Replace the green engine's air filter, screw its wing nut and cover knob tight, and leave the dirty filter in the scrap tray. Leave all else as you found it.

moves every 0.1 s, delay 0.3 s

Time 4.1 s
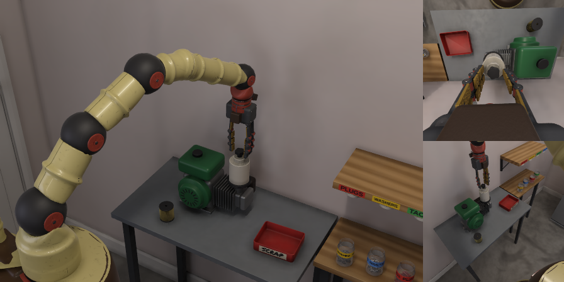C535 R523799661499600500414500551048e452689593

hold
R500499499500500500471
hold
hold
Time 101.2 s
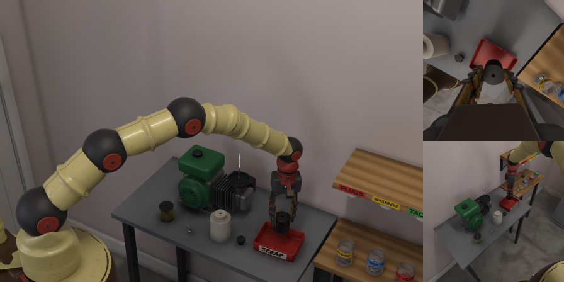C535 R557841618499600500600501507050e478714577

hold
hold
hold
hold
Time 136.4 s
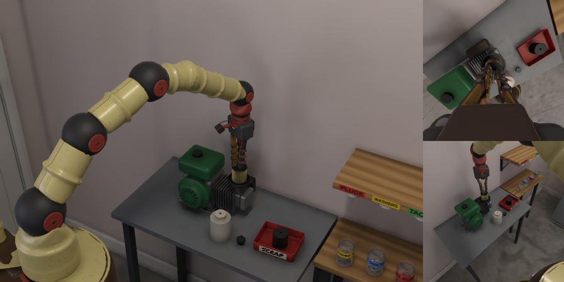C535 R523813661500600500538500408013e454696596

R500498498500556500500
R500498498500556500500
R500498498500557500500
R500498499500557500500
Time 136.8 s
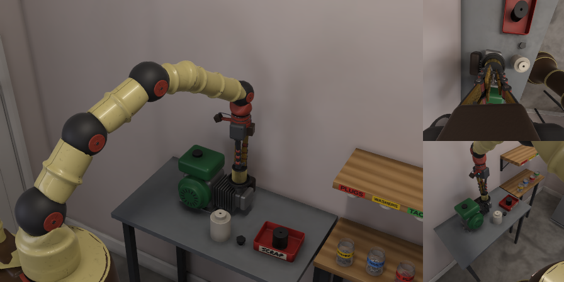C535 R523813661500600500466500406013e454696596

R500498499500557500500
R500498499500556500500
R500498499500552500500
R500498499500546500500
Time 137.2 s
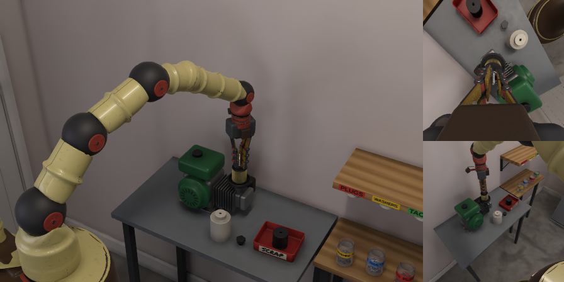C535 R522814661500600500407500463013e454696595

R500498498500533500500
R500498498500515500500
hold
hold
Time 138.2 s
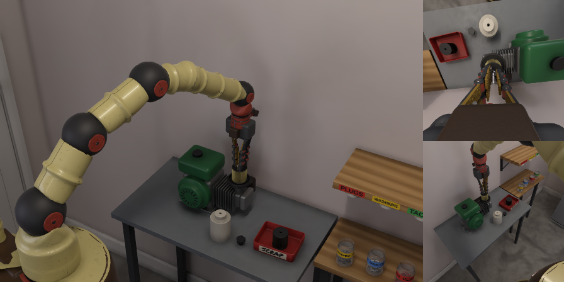C535 R522814661500600500419499559013e454696595

R500499499500479500500
R499499498500465500500
R499498498500453500500
R499498498501446500500
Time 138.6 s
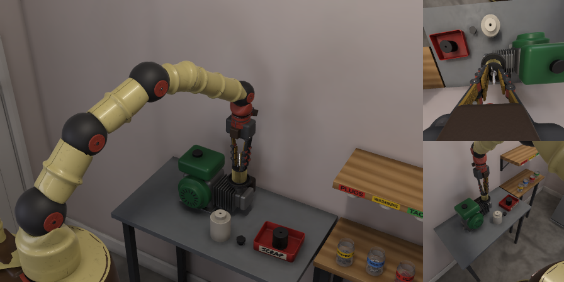C535 R523813661500600500417500555025e454696595

R500498498501443500500
R500498498500442500500
R500498498500442500500
R500498499501442500500
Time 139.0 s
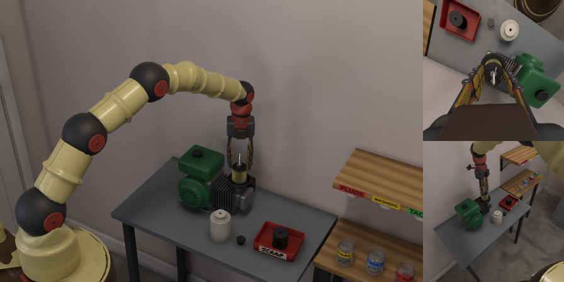C535 R523813661500600500400500491049e454696595

R500498498501442500500
R500498498500442500500
R500498498500442500500
R500498499500442500500
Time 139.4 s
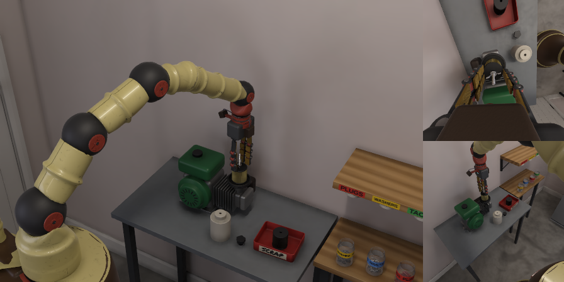C535 R523813661500600500443500418049e454697595

R500498498501442500500
R500498498501442500500
R500497498500442500500
R500498499500442500500
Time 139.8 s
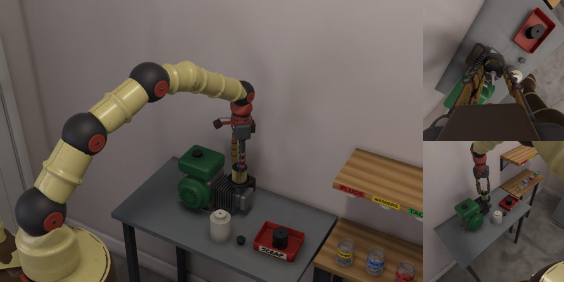C535 R523813661500600500515500401049e454697595

R500498500500442500500
R500498499501442500500
R499498499501442500500
R499498498501443500500
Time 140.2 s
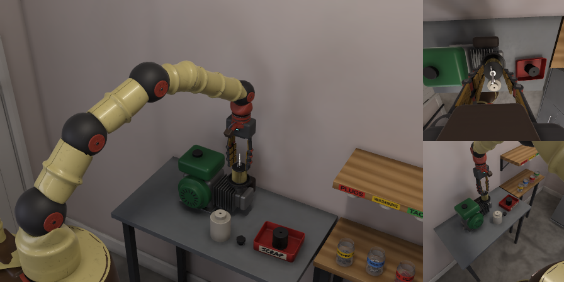C535 R523813661500600500585500448049e454697595

R499498498500442499500
R500498499500442499500
R499499499500442500500
R499499499500442500500
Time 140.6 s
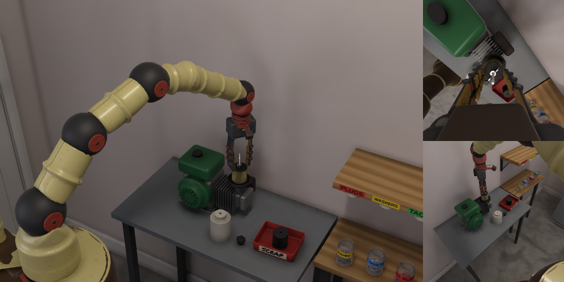C535 R523813661500600500591500542049e454697595

R499498498501442500500
R499498498501444500500
R500498498500450500500
R500498498500458500500
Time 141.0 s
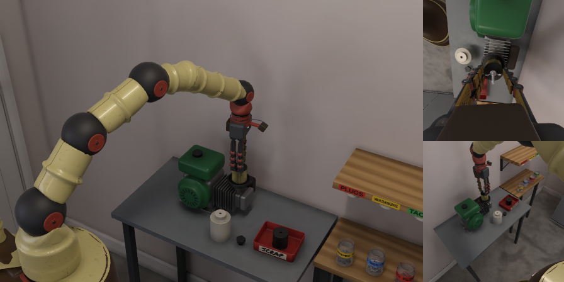C535 R523813661500600500527500596049e454697596

R499498499500475500500
hold
hold
hold
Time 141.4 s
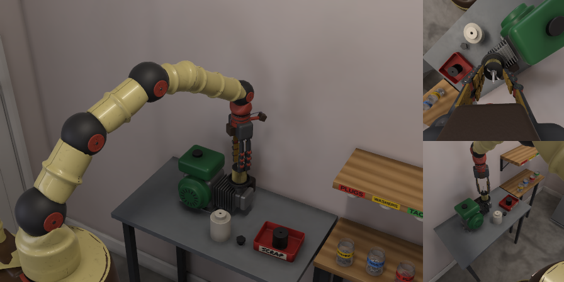C535 R523813661500600500454500589049e454696595

R500499498500500500460
R500499498500500500460
R500498498500500500460
Re507503506
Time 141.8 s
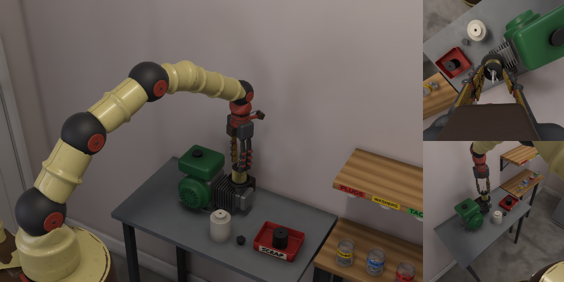C535 R523813661500600500447500585049e454696595

R500498499501500500460
hold
hold
hold
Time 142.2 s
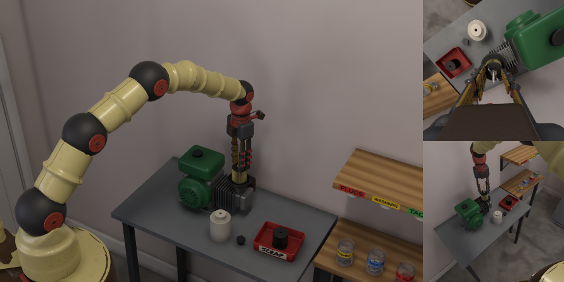C535 R523813661500600500447500585036e454696596

hold
hold
hold
hold
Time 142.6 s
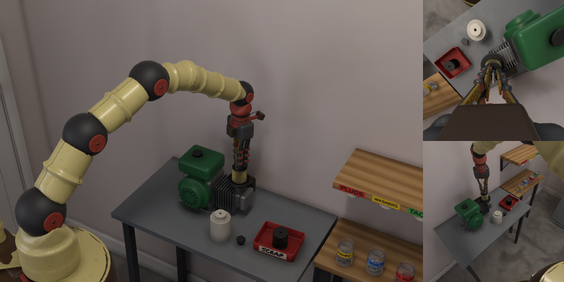C535 R523813661500600500447500585014e454696595

R500497498500510500500
R500497498500526500500
R500497498500541500500
R500497498499551500500
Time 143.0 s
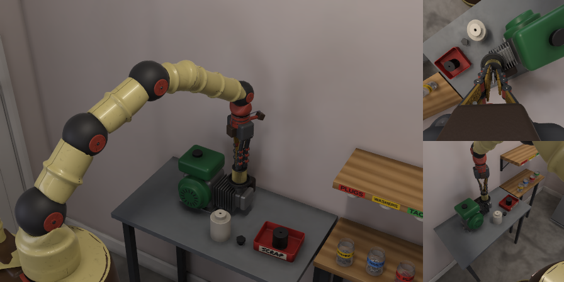C535 R523813661500600500447500585013e454696596

R500497498499557500500
R500497498500559500500
R500497498500559500500
R500497498500559500500
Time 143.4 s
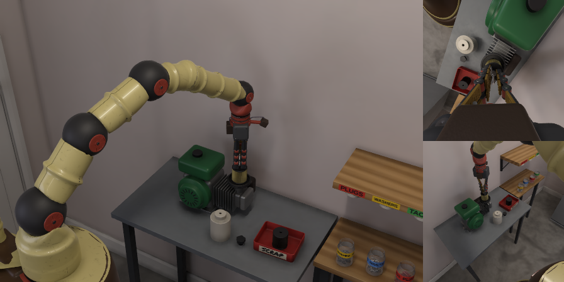C535 R523813661500600500510500599013e454696595

R500498498500559501500
R500498498500559501500
R500498498500559500500
R500498498500559500500
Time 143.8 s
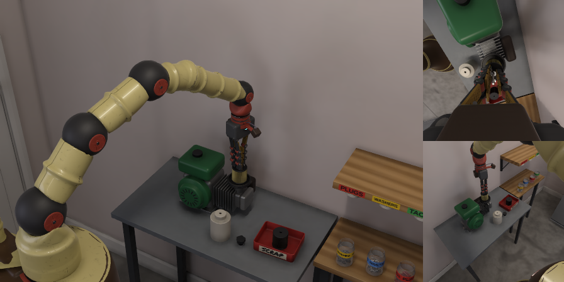C535 R523813661501600500577499564013e454695595

R500498498500559501500
R500498498500559501500
R500498498500559500500
R500498498500559500500
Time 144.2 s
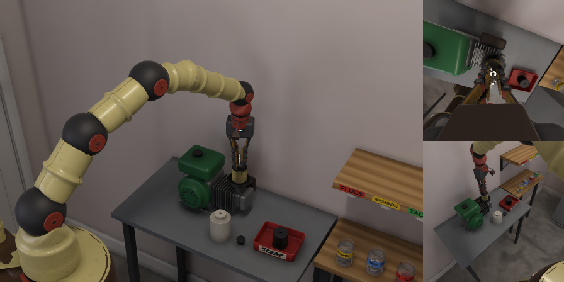C535 R523813661501600500596499470013e454696596

R500498498500558500500
R500498498500558500500
R500498498500559500500
R500498498500559500500
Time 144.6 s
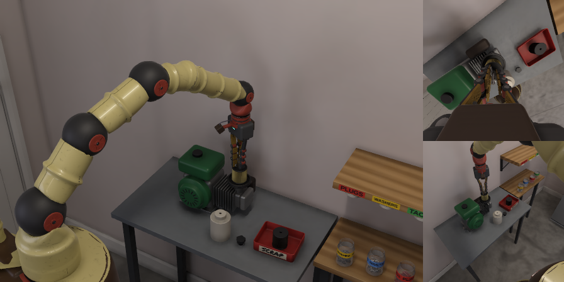C535 R523814661500600500538500408013e454696596

R500498498500559500500
R500498498500559500500
R500498498500559500500
R500498498500559500500
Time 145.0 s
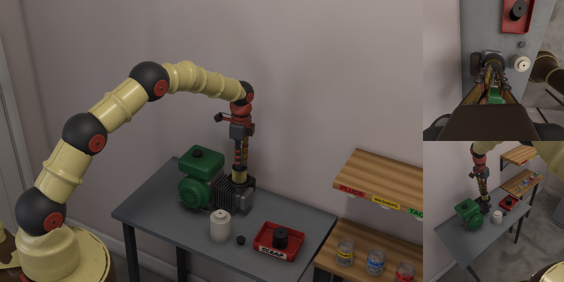C535 R523814661500600500453500412013e454696596

R500498499500559500500
R500498499500559500500
R500498499500555500500
R500498498500548500500
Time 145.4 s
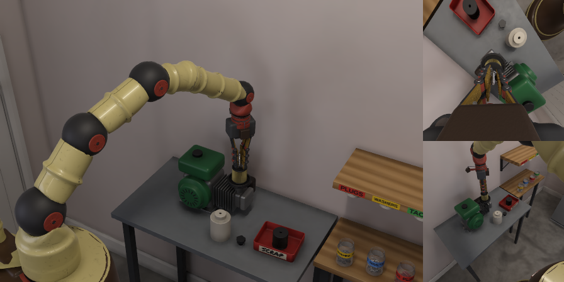C535 R522814661500600500402500480013e454696596

R500498498500534500500
R500498498500516500500
hold
hold
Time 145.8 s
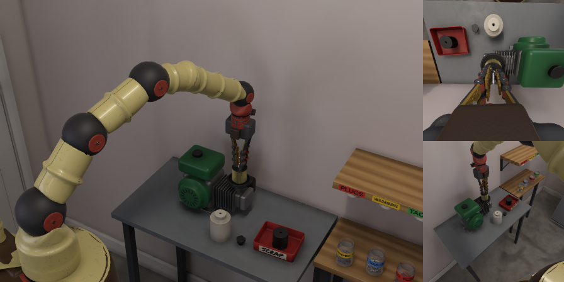C535 R522814661500600500415500553013e454696595

R500498498500499500536
hold
R500498498500499500500
R500498498500498500500
R499498499500496500500
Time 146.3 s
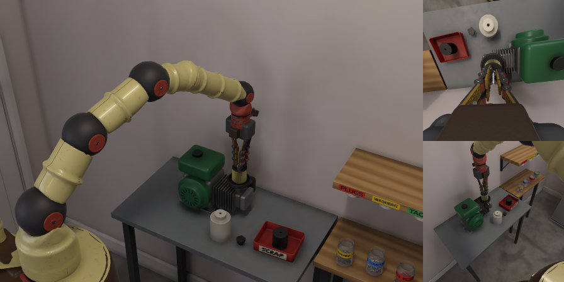C535 R522814661500600500419500559013e454696595

R499498499500492500500
R499498498500479500500
R500499498500465500500
R500498498500453500500
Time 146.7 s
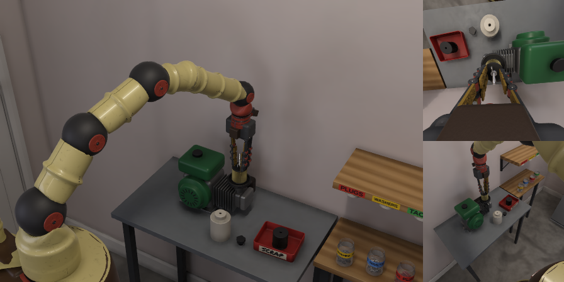C535 R523813661500600500418500557035e454696595

R499498498500446500500
R499498498501443500500
R499498498501442500500
R500498498500442500500
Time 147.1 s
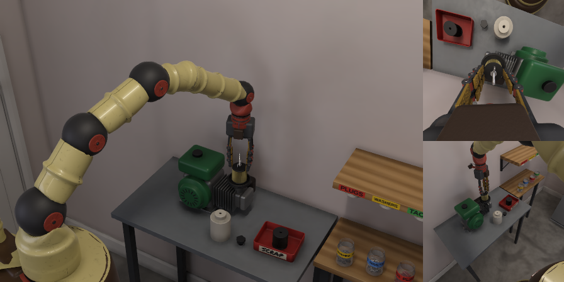C535 R523814661500600500401500512049e454696596

R500498498500442500500
R500498499500442500500
R500498499500442500500
R500498498500442500500
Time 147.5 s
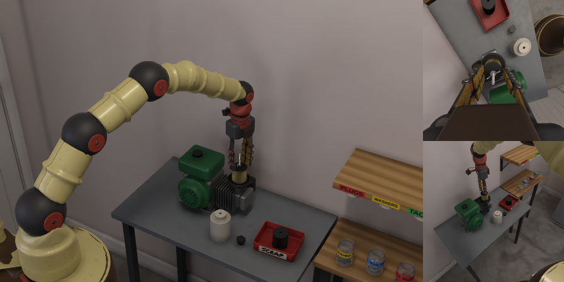C535 R522813661500600500419500441049e454696595

R500498498500442500500
R500498498500442500500
R500498499500442500500
R500498499500442500500
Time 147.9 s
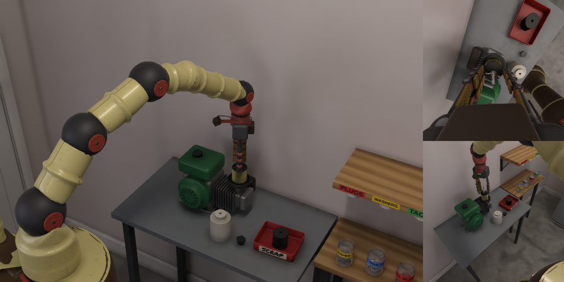C535 R523813661500600500504500400049e454696595

R500498499501442500500
R500498499501442500500
R500498498500443500500
R500498498500443500500
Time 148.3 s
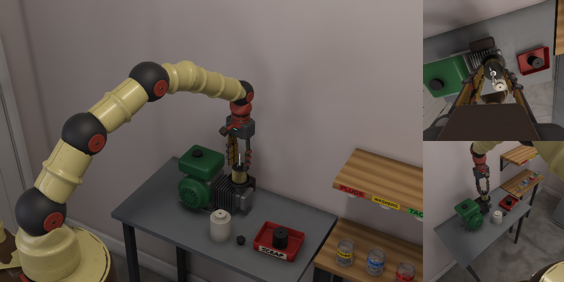C535 R523813661500600499579499439049e454696596

R500498499500442500500
R500498499500442500500
R499498499500442500500
R499498499501442500500
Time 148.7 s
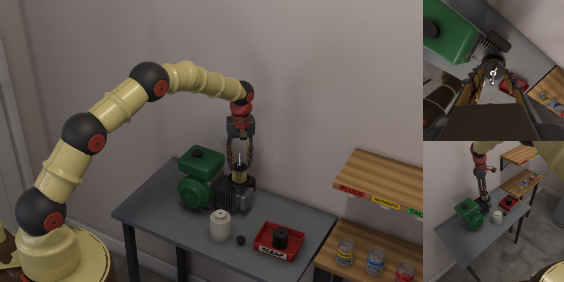C535 R523813661500600500598500521049e454696595

R499498499501442500500
R499498498501442500500
R499498498500443500500
R500498498500449500500
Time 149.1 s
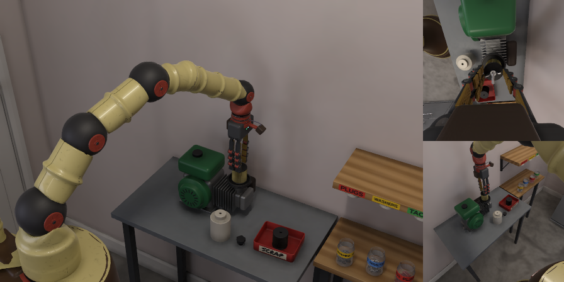C535 R523813661500600500547500588049e454696596

R500499499500459500500
R500498498501476500500
R499498498
Re506503506
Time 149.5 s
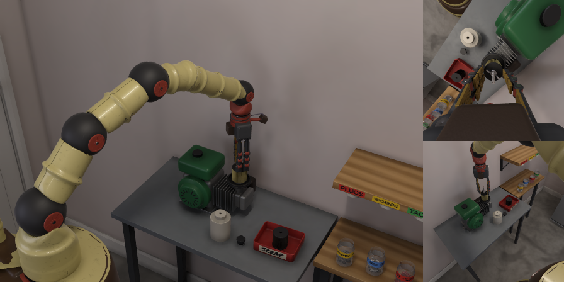C535 R523813661500600500475500597049e454696596

hold
R500499499500500500500
R500498499500500500460
R499498498500500500460
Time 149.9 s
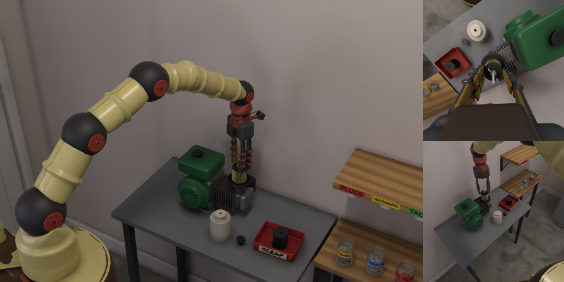C535 R523813661500600500447500585049e454696595

R499498498500500500460
hold
hold
R500498498500500500460
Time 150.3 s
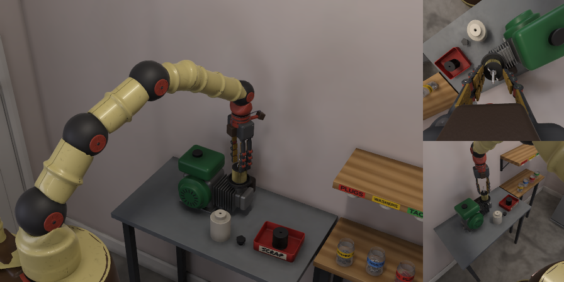C535 R523813661500600500447500585049e454696596

hold
hold
hold
R500498500
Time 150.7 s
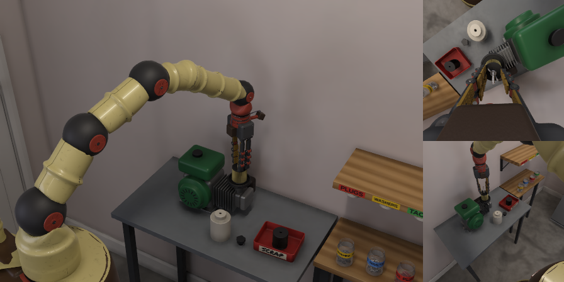C535 R523813661500600500447500585033e454696596

hold
hold
hold
hold
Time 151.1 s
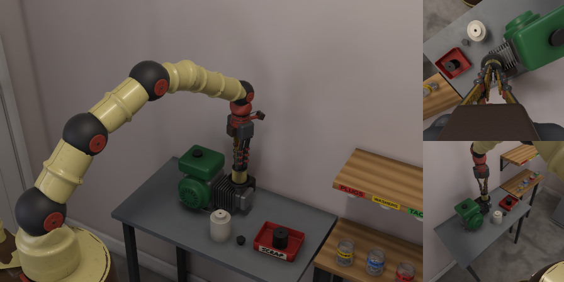C535 R522813661500600500447500585014e454696596

R500498498500503500500
R500498498500517500500
R500498498500534499500
R500498498500547499500
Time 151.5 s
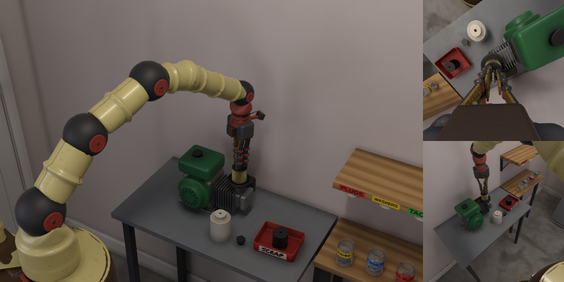C535 R522813661500600500447500585013e454696596

R500498498500555500500
R501498498499558500500
R501498498499559500500
R500498498500559500500
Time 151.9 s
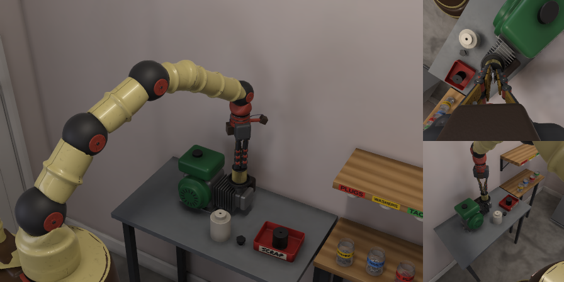C535 R522813661500600500489500599013e454695595

R500499498500559500500
R500499498500559500500
R500499497500559500500
R500499497500559501500
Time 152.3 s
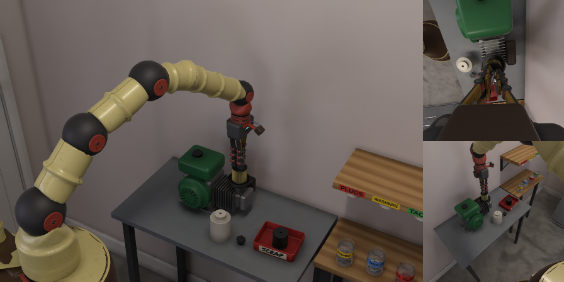C535 R523813661500600500561500579013e454696596

R500499497500558501500
R500499497500558500500
R499499497500559500500
R499499498500559501500
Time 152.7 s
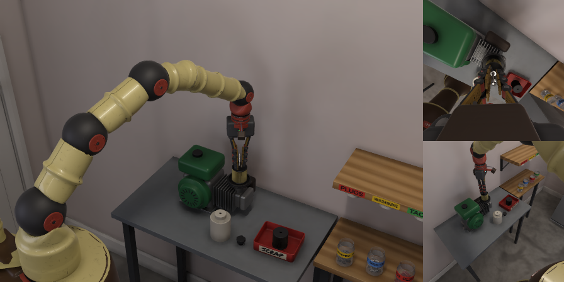C535 R523813661500600500600500492013e454696596

R499499498500559501500
R499499498500559500500
R499499498500559500500
R499499498500559500500
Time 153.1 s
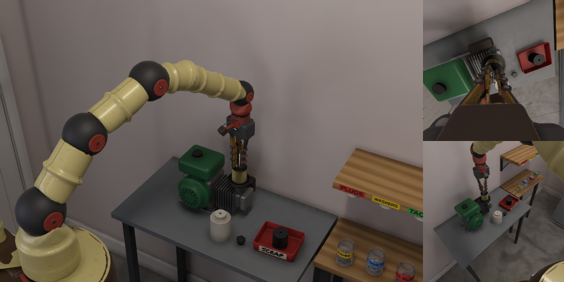C535 R523813661500600500558500418013e454696596

R499499498500559500500
R499499498500559500500
R499499499500559500500
R499499499500559500500
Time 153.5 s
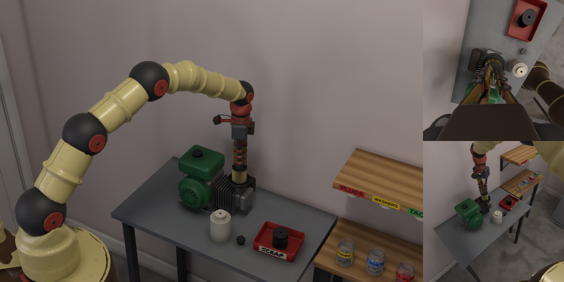C535 R523813661500600500474500404013e454696596

R499499499500559500500
R500499499500558500500
R500499499500557500500
R500499499500552500500
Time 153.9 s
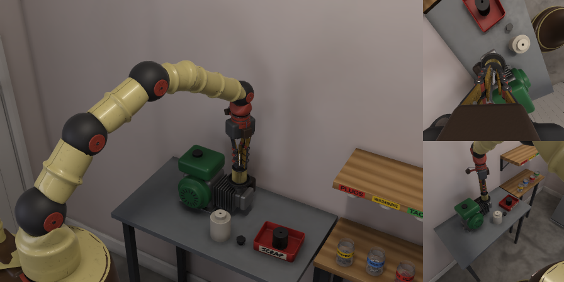C535 R522813661500600500409500459013e454696596

R500499499500542500500
R500499499500525500500
hold
hold
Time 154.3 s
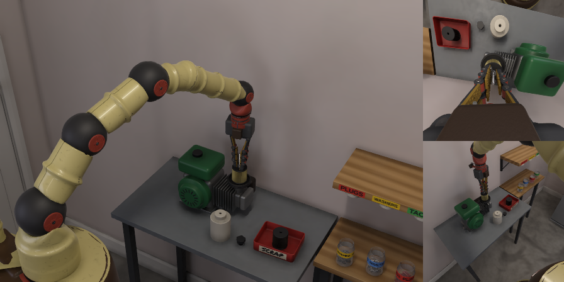C535 R522813661500600500405500532013e454696596

hold
R500499499500500500536
R500499499500499500500
hold
R500499499500498500500
R500499499500496500500
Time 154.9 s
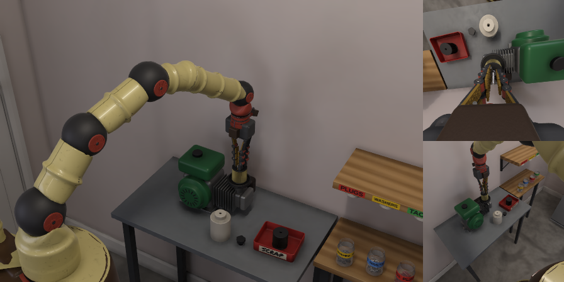C535 R522813661500600500419500559013e454696596

R500498498500491500500
R499498497500479500500
R499498497500466500500
R500498498500455500500
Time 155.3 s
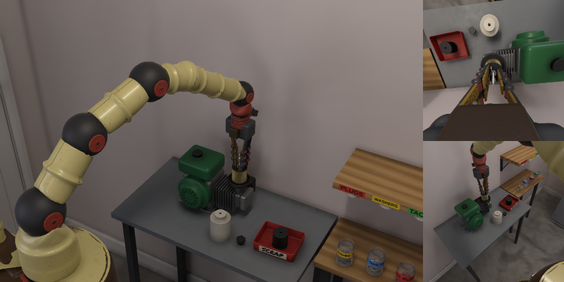C535 R523814661500600500418500557024e454696596

R500497499501448500500
R499497498501445500500
R499497498500444500500
R500498498500444500500
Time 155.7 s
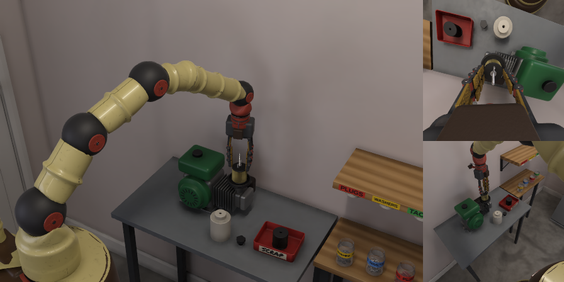C535 R523814661500600500401500513049e454696596

R500499498500444500500
R500499498500444500500
R500498498500444500500
R500497498500444500500
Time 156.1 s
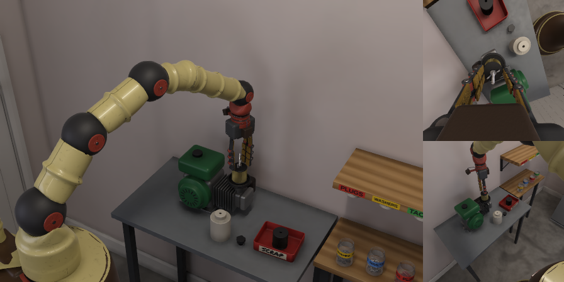C535 R522813661500600500424500436049e454696595

R500498498500446500500
R500498499500451500500
R500499499500460500500
R500498499500477500500
